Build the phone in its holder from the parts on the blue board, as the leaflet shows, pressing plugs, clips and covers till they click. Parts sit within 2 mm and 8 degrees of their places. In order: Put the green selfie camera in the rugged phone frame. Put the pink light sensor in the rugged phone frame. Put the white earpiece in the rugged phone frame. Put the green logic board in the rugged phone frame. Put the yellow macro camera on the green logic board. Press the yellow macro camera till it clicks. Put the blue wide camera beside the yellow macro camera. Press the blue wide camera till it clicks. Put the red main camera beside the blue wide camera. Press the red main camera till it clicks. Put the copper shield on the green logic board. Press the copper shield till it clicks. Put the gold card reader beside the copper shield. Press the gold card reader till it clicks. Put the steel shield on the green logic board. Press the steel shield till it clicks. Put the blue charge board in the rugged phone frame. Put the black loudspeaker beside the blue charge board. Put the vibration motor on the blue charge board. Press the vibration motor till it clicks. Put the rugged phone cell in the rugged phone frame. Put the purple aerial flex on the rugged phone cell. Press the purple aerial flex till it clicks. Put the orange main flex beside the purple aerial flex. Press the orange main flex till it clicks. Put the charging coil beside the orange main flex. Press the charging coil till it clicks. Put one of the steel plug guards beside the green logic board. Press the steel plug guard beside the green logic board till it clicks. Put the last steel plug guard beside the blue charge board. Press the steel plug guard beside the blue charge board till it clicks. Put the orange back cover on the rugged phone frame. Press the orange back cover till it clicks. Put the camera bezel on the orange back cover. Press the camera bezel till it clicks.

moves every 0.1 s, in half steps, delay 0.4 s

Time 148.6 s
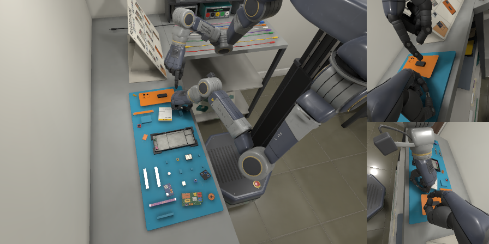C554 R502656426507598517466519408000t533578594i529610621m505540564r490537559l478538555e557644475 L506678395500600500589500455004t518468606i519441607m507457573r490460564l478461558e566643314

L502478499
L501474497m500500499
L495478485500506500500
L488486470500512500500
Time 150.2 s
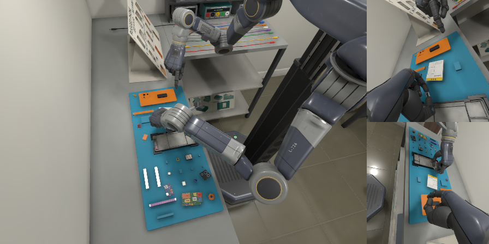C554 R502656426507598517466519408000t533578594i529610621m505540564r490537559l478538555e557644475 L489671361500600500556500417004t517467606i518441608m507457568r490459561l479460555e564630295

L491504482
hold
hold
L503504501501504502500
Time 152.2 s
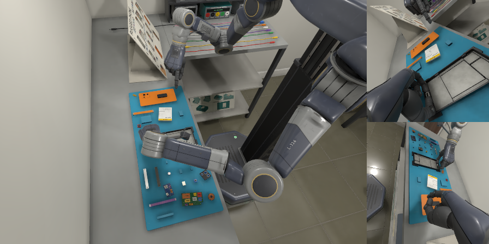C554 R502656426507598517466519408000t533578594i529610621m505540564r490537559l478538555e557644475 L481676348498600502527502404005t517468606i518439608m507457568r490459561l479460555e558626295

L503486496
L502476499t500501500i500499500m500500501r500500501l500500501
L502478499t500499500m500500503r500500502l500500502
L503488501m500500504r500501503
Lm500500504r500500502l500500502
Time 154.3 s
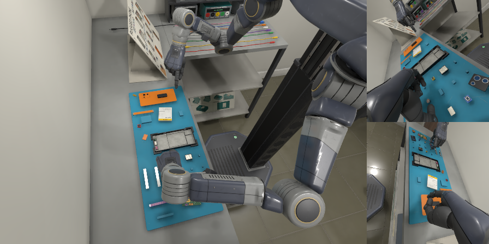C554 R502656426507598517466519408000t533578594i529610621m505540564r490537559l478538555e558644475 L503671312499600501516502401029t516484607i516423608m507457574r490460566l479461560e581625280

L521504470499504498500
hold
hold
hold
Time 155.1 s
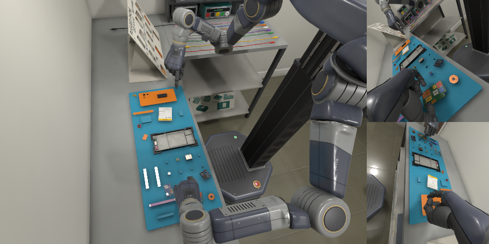C554 R502656426507598518466519408000t533578594i529610621m505540564r490537559l478538555e557644475 L515672293500600500509500400029t516484607i516423608m507457574r490460566l479461560e588623277

L510516506
L505512502
L502508499
L500506500
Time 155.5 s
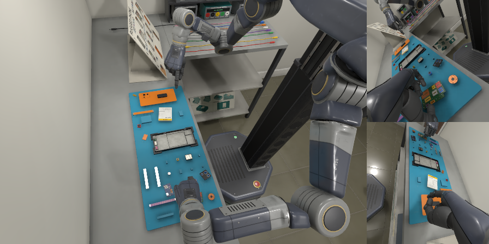C554 R502656426507598518466519408000t533578594i529610621m505540564r490537559l478538555e557644475 L516674294500600500509500400029t516484607i516423608m507457574r490460566l479461560e589624277

L501502502
hold
hold
Lt500496500i500504500
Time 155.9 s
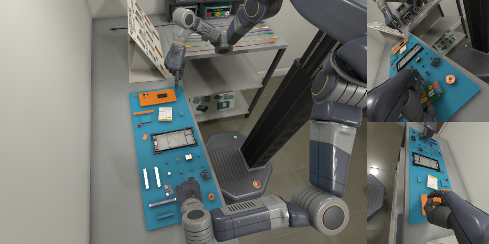C554 R502656426507598518466519408000t533578594i529610621m505540564r490537559l478538555e557644475 L516676294500600500509500400029t516484607i516423608m507457574r490460566l479461560e590625278

Lt500495500i500505500
Li501505500
Lt501496500i501505500
Lt500501499i500501499
Lt500499499i500503499m500500499r500500499l500500499
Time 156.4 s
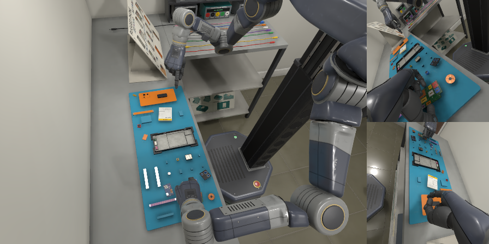C554 R502656426507598518466519408000t533578594i529610621m505540564r490537559l478538555e557644475 L516677294500600500509500400025t516481607i516426608m507457574r490460566l479461560e590625278

Lm500500497r500500497l500500497
Lt500497499
Li500503499m500500497r500500497
L503494501m500500497r500500497l500500498
L503488501m500500497l500500498
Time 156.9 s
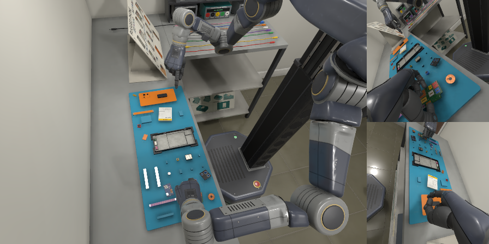C554 R502656426507598518466519408000t533578594i529610621m505540564r490537559l478538555e557644475 L516676294500600500509500400023t516480607i517428608m507457573r490460565l479460558e590625278

L501484502m500500497r500499498l500499498
L501486502
L497488508500494500500
L494490514500486500500m500499499r500499499l500500499
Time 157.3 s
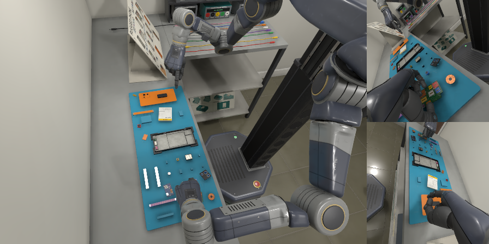C554 R502656426507598518466519408000t533578594i529610621m505540564r490537559l478538555e557644475 L516676294500600500509500400022t516480607i517428608m507457569r490460562l479460556e590625278

L489494523500478500500
L486494531502472499500
L484494536503468501500e514514511
L481494538501466502500
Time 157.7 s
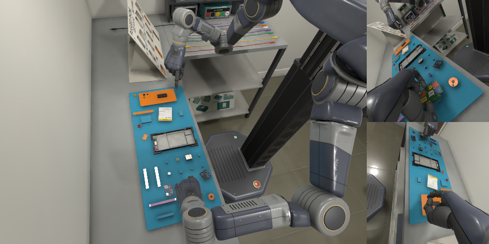C554 R502656426507598518466519408000t533578594i529610621m505540564r490537559l478538555e557644475 L515673296500600500514500401022t516480607i517428608m507457567r490459560l478459554e590625278

L482496540501464502500
L482496540501462502500
L482496540501462502500
L480496541501464502500
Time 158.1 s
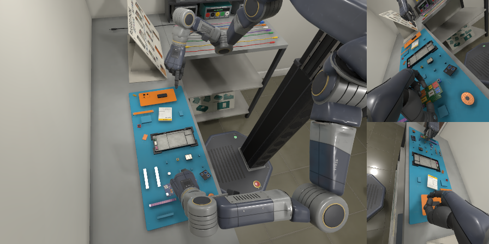C554 R502656426507598518466519408000t533578594i529610621m505540564r490537559l478538555e558644475 L511672303500600501536501407023t516480607i517428608m507456566r490459559l478460554e593628281

L482498540501464502500
L482498542504464503500
L482498540502462504500e506520522
L482498540501462502500
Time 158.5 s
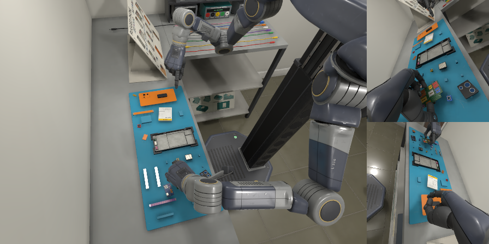C554 R502656426507598518466519408000t533578594i529610621m505540564r490537559l478538555e558644475 L507671312499600502561502421023t516480607i517428608m507456566r490459559l478460554e596634285

L482498540501464502500
L482500542501464502500
L482502542501462502500
L482500542501462502500
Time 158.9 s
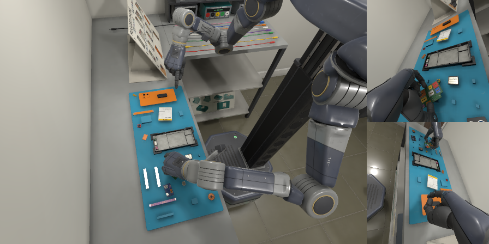C554 R502656426507598518466519408000t533578594i529610621m505540564r490537559l478538555e558644475 L502671320497600502581504441023t516480607i517428608m507456566r490459559l478460554e597639290

L482500540501464502500
L481502538499464503500
L482502540499462503500
L482502542499462503500
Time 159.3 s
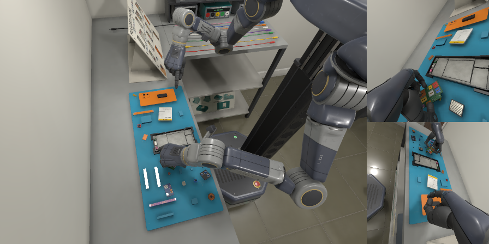C554 R502656426507598518466519408000t533578594i529610621m505540564r490537559l478538555e558644475 L498672328495600502592505462023t516480607i517428608m507456566r490459559l478460554e596643296

L482504540499462503500
L482504537499464503500
L483506535501466502500
L484506532501470502500
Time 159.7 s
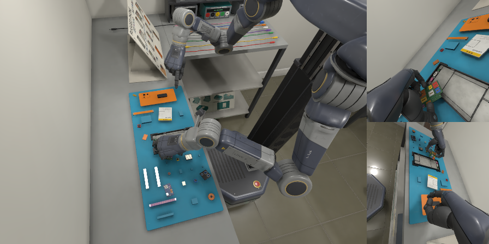C554 R502656426507598518466519408000t533578594i529610621m505540564r490537559l478538555e558644475 L493672338493600500599507492023t516480607i517428608m507456566r490459559l478460554e591648307

L490504525499476503500
L493504519499482503500
hold
L501500502
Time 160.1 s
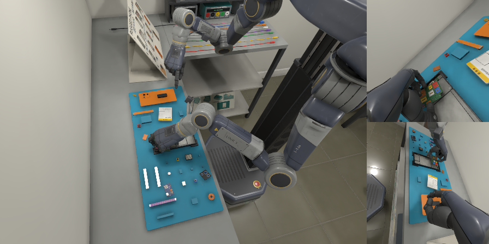C554 R502656426507598517466519408000t533578594i529610621m505540564r490537559l478538555e558644475 L489674346493600499598508518023t516480607i517428608m507456566r490459559l478460554e583649312

hold
hold
L504506498505500502500
L504510498509502505500e525506501
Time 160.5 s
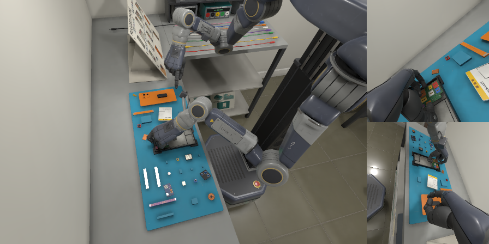C554 R502656426507598517466519408000t533578594i529610621m505540564r490537559l478538555e558644475 L488674348492600498596509526023t516480607i517428608m507456566r490459559l478460554e580648313

L504508498507502505500e525506501
L504504498506500504500e517506503
L504504498504500503500e510504502
hold
hold
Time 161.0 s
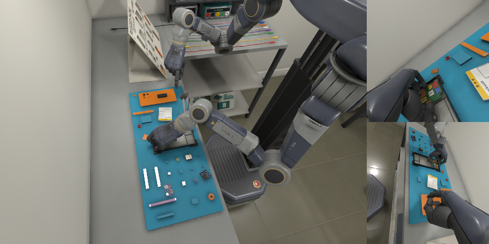C554 R502656426507598517466519408000t533578594i529610621m505540564r490537559l478538555e558644475 L488675348490600501596509525023t516480607i517427608m507456566r490459559l478460554e583649313

hold
Lt500499500i501502499
Lt499500500i500501500
Lt500502500i500498500
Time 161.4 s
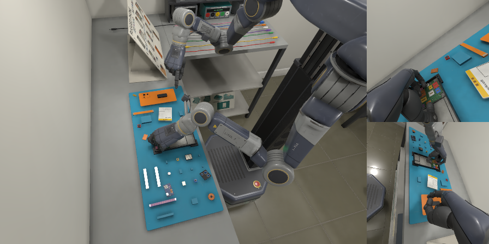C554 R502656426507598517466519408000t533578594i529610621m505540564r490537559l478538555e558644475 L488676348488599504596511525023t516480607i517427608m507456566r490459559l478460554e586650314

Lt499503500i499497500
Lt500502500m500500501r500500501l500500501
Lm500501503r500500502l500500502
L502496499m500501505l501501504
L502490499m500500505r500500502l501501504
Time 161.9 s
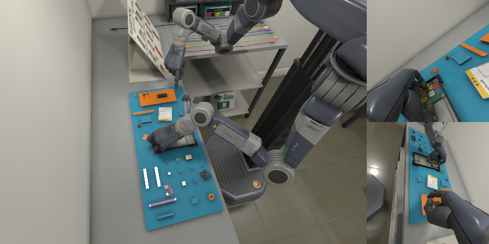C554 R502656426507598517466519408000t533578594i529610621m505540564r490537559l478538555e558644475 L488676348488599504596511525025t516481607i516426608m507456566r490459559l478460554e586650314

L503482501m500500504r500500502l501501503
L503478501m500500503l500500502
L503480501r500500502
L502490499l500500501
Lr500500502
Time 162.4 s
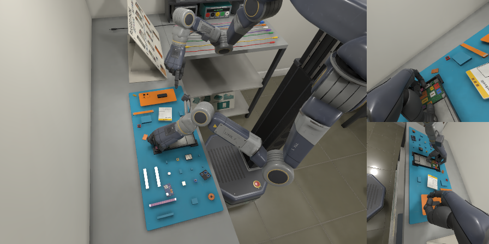C554 R502656426507598517466519408000t533578594i529610621m505540564r490537559l478538555e558644475 L488675348488599504596511525026t516482607i516425608m507457572r490459562l479461558e585650314

hold
Lr500501501
L507496492499500498500t501491500i501509500r500501501
L518490478500498496500t501488500i501512500
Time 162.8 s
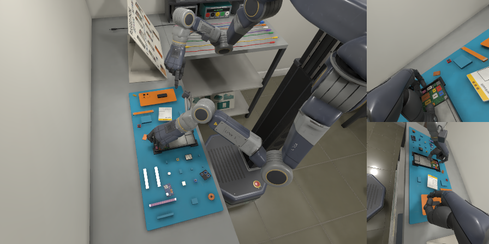C554 R502656426507598517466519408000t533578594i529610621m505540564r490537559l478538555e558644475 L488672348488599504596511525026t516482607i516425608m507457574r490459564l479461559e584649313

L531488463499494494500i501512500
L542492449498492492500i501505500
L550496443497492490500t500497500i500504500e543510510
L551502440497492490500t500501500i500501499
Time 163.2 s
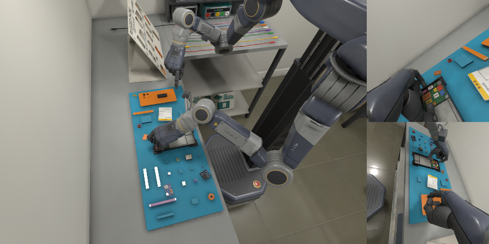C554 R502656426507598517466519408000t533578594i529610621m505540564r490537559l478538555e558644475 L490671346489599503596509526016t517476607i517431608m507457574r490460566l479461559e585649313

L545506445497492490500t500504499i501505499m500500498r500500498l500500499
L535510457497494490500t500498500i500501500m499500501r499500500l501500500
L523508473497496495500t500499499i500502499m499500500l501500500
L512504488t501498500i500499500m500500501r500500501l500500501
